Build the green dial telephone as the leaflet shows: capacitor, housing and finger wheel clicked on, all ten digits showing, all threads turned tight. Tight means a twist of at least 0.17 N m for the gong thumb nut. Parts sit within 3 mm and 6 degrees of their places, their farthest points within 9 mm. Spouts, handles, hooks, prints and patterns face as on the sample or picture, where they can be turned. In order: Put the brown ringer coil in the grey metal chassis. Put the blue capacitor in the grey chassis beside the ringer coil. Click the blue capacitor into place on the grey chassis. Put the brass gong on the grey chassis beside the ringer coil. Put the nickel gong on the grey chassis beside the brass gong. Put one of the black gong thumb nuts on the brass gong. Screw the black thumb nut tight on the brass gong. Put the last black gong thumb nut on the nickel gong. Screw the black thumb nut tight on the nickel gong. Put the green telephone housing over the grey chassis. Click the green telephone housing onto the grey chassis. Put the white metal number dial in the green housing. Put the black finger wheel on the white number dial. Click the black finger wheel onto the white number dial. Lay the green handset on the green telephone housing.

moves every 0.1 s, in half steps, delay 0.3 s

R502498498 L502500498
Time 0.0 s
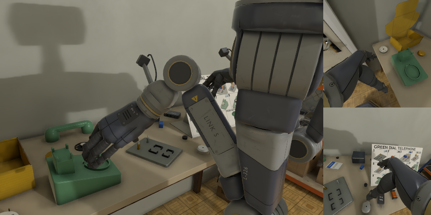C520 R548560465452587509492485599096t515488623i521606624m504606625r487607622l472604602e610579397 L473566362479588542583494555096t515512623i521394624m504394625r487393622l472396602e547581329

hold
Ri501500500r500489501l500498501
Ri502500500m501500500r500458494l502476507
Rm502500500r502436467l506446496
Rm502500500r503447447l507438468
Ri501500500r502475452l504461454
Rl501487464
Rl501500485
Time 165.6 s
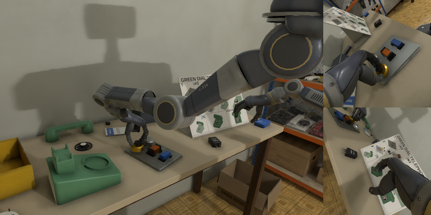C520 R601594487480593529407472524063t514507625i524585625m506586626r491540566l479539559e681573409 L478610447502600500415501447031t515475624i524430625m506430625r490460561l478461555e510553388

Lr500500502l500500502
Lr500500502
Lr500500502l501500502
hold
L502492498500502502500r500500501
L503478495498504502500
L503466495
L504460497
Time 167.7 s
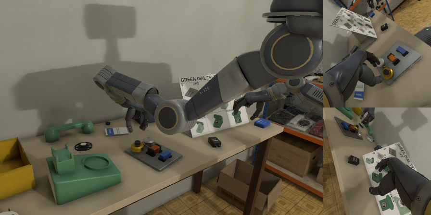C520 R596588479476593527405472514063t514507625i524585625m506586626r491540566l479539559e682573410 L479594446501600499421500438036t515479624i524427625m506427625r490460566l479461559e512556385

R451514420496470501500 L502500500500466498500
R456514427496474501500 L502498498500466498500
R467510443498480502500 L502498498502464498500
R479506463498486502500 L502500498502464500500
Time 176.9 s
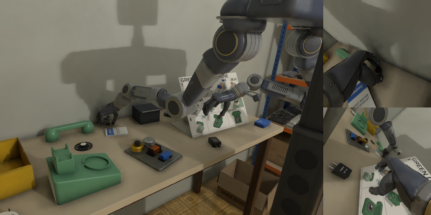C520 R565594492466593512407469478063t514507625i524585625m506586626r491540566l479539559e673572461 L436618510493597525600507500034t515477624i524429625m506429625r490460566l478461559e520566440

Lt500495499i499500499m500500499r500500499l501500499
Lt501490497i499502498m500502498r500500497l501500497
Lt501489497i499505498m500505498
Lt501490497i499507498m500506498r500500497
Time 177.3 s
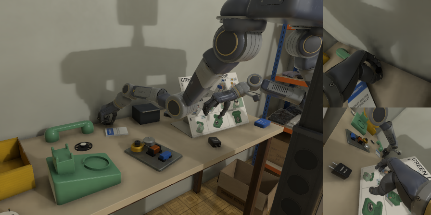C520 R565594492466593512407469478063t514507625i524585625m506586626r491540566l479539559e673572461 L436618510493597525600507500019t515471625i524437626m506437626r490460566l478461559e520566440

Lr500500497l501500498
Ll501499498
Lr500500497l500500498
L502494498i499505499r500500497l500500498
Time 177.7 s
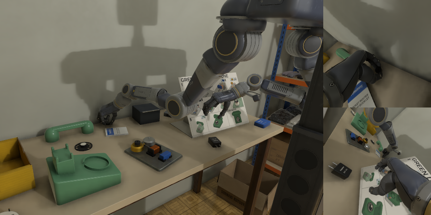C520 R565594492466593512407469478063t514507625i524585625m506586626r491540566l479539559e673572461 L436618510493597525600507500017t515469624i524436625m506437625r490460563l479461557e520566440

L504476497
L511458492500500502500t500490497r500499497l500499498
L533456471499502508500
L558464449498504513500
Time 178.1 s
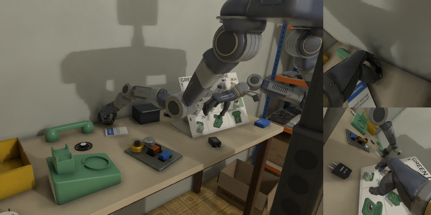C520 R565594492466593512407469478063t514507625i524585625m506586626r491540566l479539559e673572461 L436618510493597525600507500017t515469624i524437625m506437625r490460560l479461554e521566440

L572472436499504514500r499499499l500499499
L575478431499504516500
L575484431498506513500
L573484432498506509500r500498499l500499499
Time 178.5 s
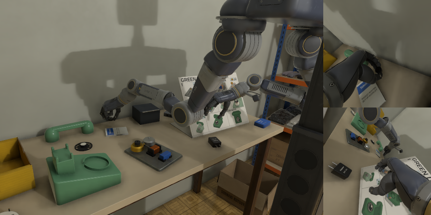C520 R565594492466593512407469478063t514507625i524585625m506586626r491540566l479539559e673572461 L444609503487596525599514498017t515469624i523437625m506437625r490459557l479460552e532576429

L573484432497508505500
L573484434496510501500
L573482432497510496500
L573482432496510491500
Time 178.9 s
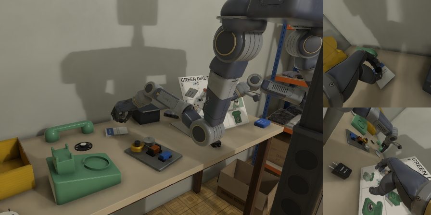C520 R565594492466593512407469478063t514507625i524585625m506586626r491540566l479539559e673572461 L460605488480595524597522494017t515469624i523437625m506437625r490458556l478458551e546582411

L571484432496512487500
L569486432495512483500
L565494435495512483500
L559506442497510484500
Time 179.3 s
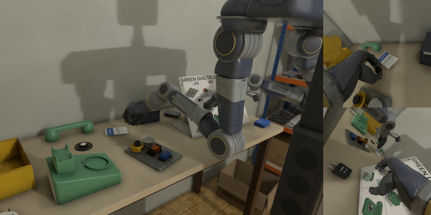C520 R565594492466593512407469478063t514507625i524585625m506586626r491540566l479539559e673572461 L474601475484596524597520487017t515469624i523437625m506437625r490457556l478458551e555582399

L536522465498506490500
L514534487
L502526498
hold
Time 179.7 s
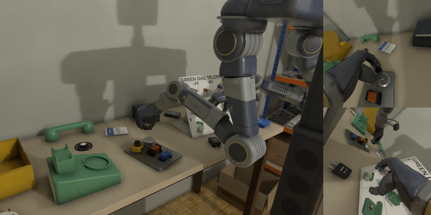C520 R565594492466593512407469478063t514507625i524585625m506586626r491540566l479539559e673573462 L489600461497598522597508479017t515469624i523437625m506437625r490457556l478458551e564579387

hold
hold
hold
L502502500
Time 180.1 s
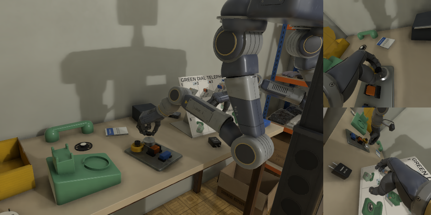C520 R565594492466593512407469478063t514507625i524585625m506586626r491540566l479539559e673572462 L491605459499598521597506478017t515469624i523437625m506437625r490457556l478458551e566578384

L500506500
L500510500502500498500
L500510500
L502510500
L502510498
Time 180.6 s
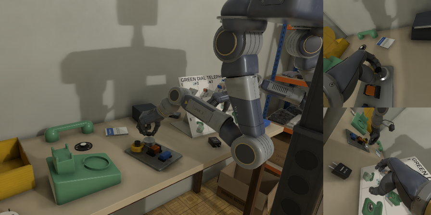C520 R565594492466593512407469478063t514507625i524585625m506586626r491540566l479539559e673572462 L491606459499598521597506478017t515469624i523437625m506437625r490457556l478458551e566578385

L502512498
L502516498
L502516498
L500500498500500500500
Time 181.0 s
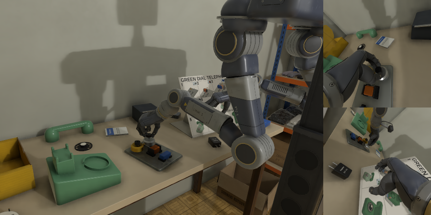C520 R565594492466593512407469478063t514507625i524585625m506586626r491540566l479539559e673572462 L491608460499597522597506478017t515469624i523436625m506437625r490457556l478458551e567578384

hold
hold
hold
hold
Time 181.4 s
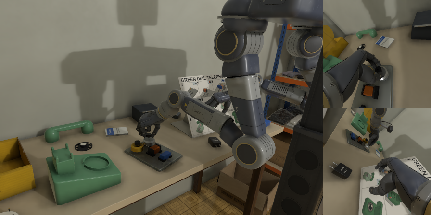C520 R565594492466593512407469478063t514507625i524585625m506586626r491540566l479539559e673573462 L491607460499597523597506478017t515469624i523436625m506437625r490457556l478458551e567578384

hold
L504496497498498498500
L504492497496498499500
hold
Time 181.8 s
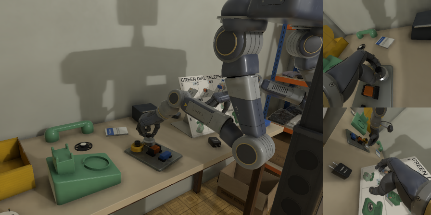C520 R565594492466593512407469478063t514507625i524585625m506586626r491540566l479539559e673572461 L490608460499597523597506478017t515469624i523436625m506437625r490457556l478458551e567578384

hold
L502498498
hold
hold
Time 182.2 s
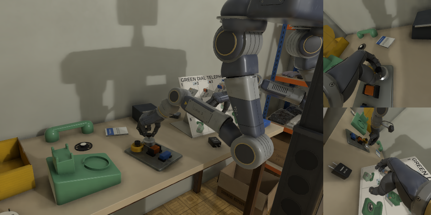C520 R565594492466593512407469478063t514507625i524585625m506586626r491540566l479539559e673573462 L491607460500598521598505479017t515469624i523436625m506437625r490457556l478458551e566578385

hold
L500502498
L502506498502502502500
L502508498
L502508498505502503500
L502508498505502503500
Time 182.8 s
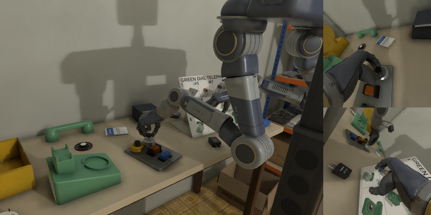C520 R565594492466593512407469478063t514507625i524585625m506586626r491540566l479539559e673572462 L491607459499598521597506478017t515469624i523436625m506437625r490457556l478458551e567578384

L502510498502502502500
L502506498502502502500
hold
hold
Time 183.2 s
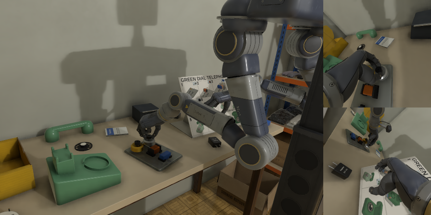C520 R565594492466593512407469478063t514507625i524585625m506586626r491540566l479539559e673572462 L491609459498597524597508477017t515469624i523436625m506437625r490457556l478458551e568577382

L500500500500500500500
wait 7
Lt499491498i500505499m500503499
Lt500496499i500502499m500502499
Lt500501500i500499500m500499500
Lt500501500i499498500m500498500
Lt500503500i499497500m500497500
Li500497500m500497500
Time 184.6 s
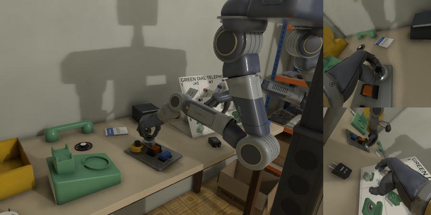C520 R565594492466593512407469478063t514507625i524585625m506586626r491540566l479539559e673572461 L491609459497597525597509476020t515471624i524435625m506436624r490457556l478458551e569576382

Lt500502500
Lt500502500m500498500r500502502l500501502
Li500499500r500501504l500501503
L500498498494500499500t500502500r500503505l501502506
L500502500487500498500r500501506l501501503
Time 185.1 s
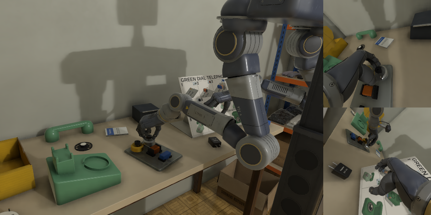C520 R565594492466593512407469478063t514507625i524585625m506586626r491540566l479539559e673572462 L491609460497597525597509476025t515473624i524432625m506433624r490457556l478458551e569576382

L501504504479500498500m500499500r500500504
L501502504473498497500m500499500r500499504l500500502
L499498504473498497500m500499500r500500502
L500498502479500498500m500500501r500500502
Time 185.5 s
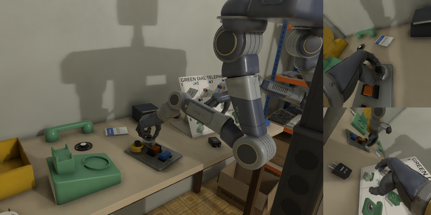C520 R565594492466593512407469478063t514507625i524585625m506586626r491540566l479539559e673572462 L491610459498598518597506476027t515474624i523432625m506432625r490460562l478460556e567577383

L500498500487500498500l500500502
Lr500500501
hold
Ll501501501
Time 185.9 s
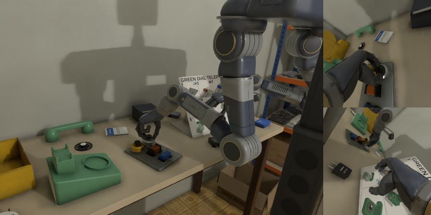C520 R565594492466593512407469478063t514507625i524585625m506586626r491540566l479539559e673572462 L491610460500600500597500476028t515475624i523432625m506431625r490459565l478460558e560581391

hold
R502490498
R502478500
R500480500
hold
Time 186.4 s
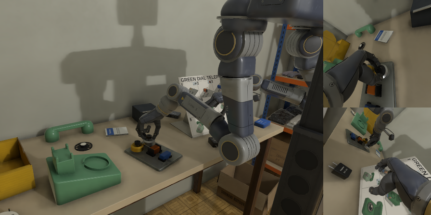C520 R565594492466593512407469478063t514507625i524585625m506586626r491540566l479539559e673573461 L491610460500600499597499476028t515475624i523432625m506432625r490459566l479461560e560581392

R502508498
R502520498
R502518498
hold
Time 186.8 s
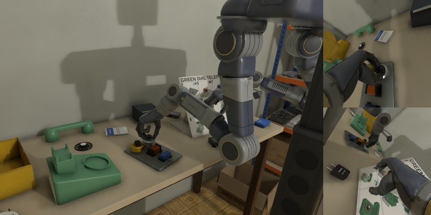C520 R565591492466593512407469478063t514507625i524585625m506586626r491540566l479539559e671573461 L491610460500600499597499476028t515475624i523432625m506432625r490459566l479461560e560581392

hold
L502498498
L502494498
L502492500502498502500
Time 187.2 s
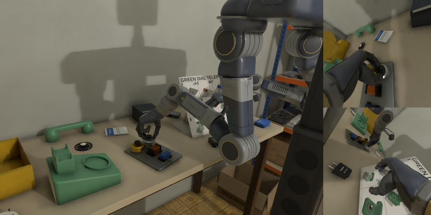C520 R565594492466593512407469478063t514507625i524585625m506586626r491540566l479539559e673572461 L491610460500600499597499476028t515475624i523432625m506432625r490459566l479461560e560581392

L502494500502482502500
L502498498500462500500
L500500498500440500500
L500500500500426500500t500497500i500503500m500505499
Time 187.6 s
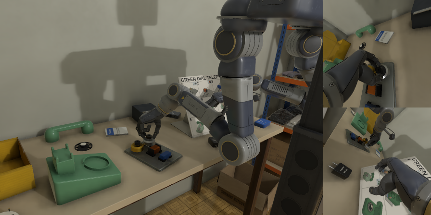C520 R565594492466593512407469478063t514507625i524585625m506586626r491540566l479539559e673572461 L491609460500600500598500478028t515475624i523432625m506432625r490459566l479461560e560581392

L500500500500436500500i500504500m500505499
L500498500500456500500t500496500i500504500m500505500
L502498498500496500500i500504500
L502500498500538500500t500497500m500499500
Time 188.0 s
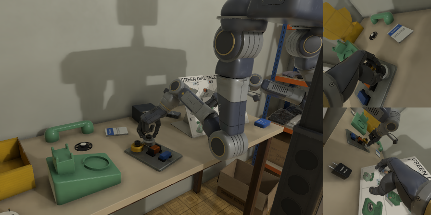C520 R565594492466593512407469478063t514507625i524585625m506586626r491540566l479539559e673572461 L491609460500600500596500529023t515473624i523434625m506435625r490459566l479461560e552582401

L501500496500572498500i500501500m500501499
L502500498500594500500t500494498i500502499m500503498r500500497l500500498
L502500498500598502500t500491497i499504498m500505498
L502498498500594502500t500490497i499505498m500505498r500500497l501500497
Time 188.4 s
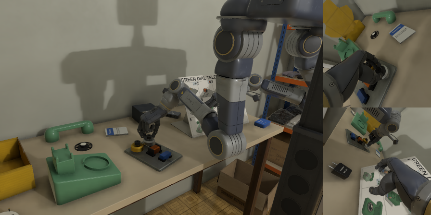C520 R565594492466593512407469478063t514507625i524585625m506586626r491540566l479539559e673572461 L491609460501600500600499507020t516471624i524437625m506436625r490459566l479461560e555582397

R500500500 L500498498500590502500r500500497l501499497
L500498498502588500500t499491498i499506499m500506499r500500497
L500498498502588500500r500500497l500500498
L500498498502592502500r500500497l500500498
